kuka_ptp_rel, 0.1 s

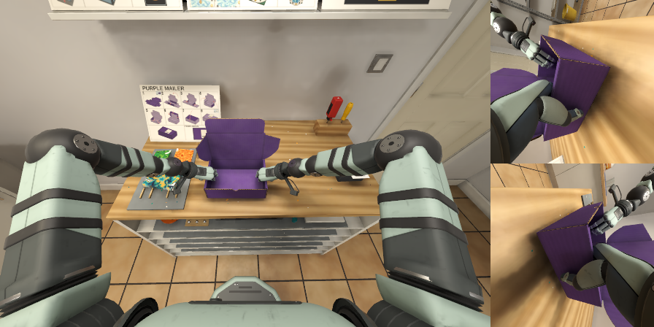R joints 109 20 24 92 -14 -6 -111, 557 -83 900, 42 2 -91, -1 100 1, 3, tips 13 31 104, 17 46 105, 2 47 105, -11 47 102. L joints 112 24 11 91 -24 -11 -111, 561 162 901, 42 0 -91, -1 100 0, 3, tips 12 -32 104, 17 -47 105, 2 -48 105, -11 -48 102. Torso joints 793. Base. Head 0 50. Camera 136 1 1521, 64 0 -77, 0 -100 0

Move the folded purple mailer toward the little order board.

R: PTP_REL {A1 0.20, A2 0.10, A3 -0.06, A4 0.40, A5 -0.01, A6 0.23, A7 -0.10}
R: GRIP(0.0)
L: PTP_REL {A1 0.24, A2 0.05, A3 -0.09, A4 0.42, A5 0.00, A6 0.22, A7 -0.13}
L: GRIP(0.0)
SET_base({forward 14.3, left 6.5, turn_left 0.24})
